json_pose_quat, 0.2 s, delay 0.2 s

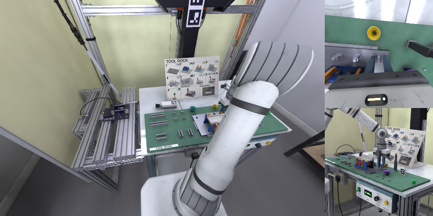R 431 -332 42, 0 0 -100, 18 -98 0, 23. Camera 5 137 562, 71 -12 -70, -16 -99 0
{"arm": {"position": [0.431, -0.332, 0.042], "rotation": [0.000, 0.996, 0.088, 0.000], "gripper": 0.023}}

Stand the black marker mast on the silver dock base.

{"arm": {"position": [0.430, -0.332, 0.076], "rotation": [0.000, 0.996, 0.084, 0.000]}}
